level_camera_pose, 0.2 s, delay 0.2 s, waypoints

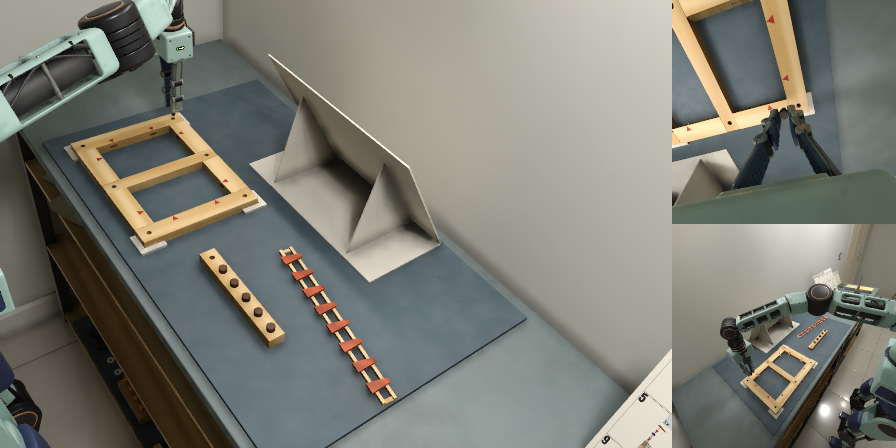R -274 877 1308, -1 100 -1, -60 0 80, 15. Base. Camera 974, 7 68 73, 99 -10 0
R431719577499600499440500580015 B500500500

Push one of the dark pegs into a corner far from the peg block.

R429725584501600500440501580010
